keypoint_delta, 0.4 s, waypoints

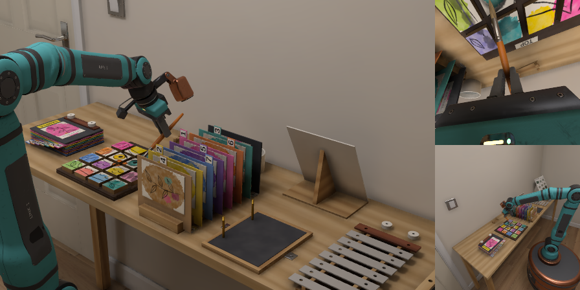R -157 715 1726, 34 90 27, -63 0 78, 12. Camera 817, 0 40 92, 100 0 0

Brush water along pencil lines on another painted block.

R488501507493500510508500492
